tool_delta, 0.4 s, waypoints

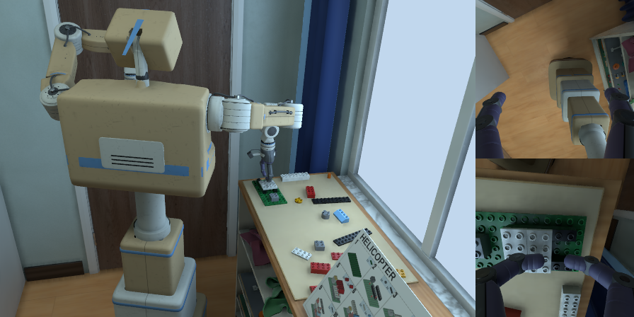R 146 941 1614, 0 100 0, -25 1 97, 22, tips 0 -20 129, 0 19 130. L -392 675 1630, 0 100 0, 99 0 -13, 126, tips 0 75 146, 0 -74 147. Base. Camera 1857, 1 46 89, 100 -3 0

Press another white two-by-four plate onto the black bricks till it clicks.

R500501512501499500501t500500501i500501500 L500500500500500500500 B500500500
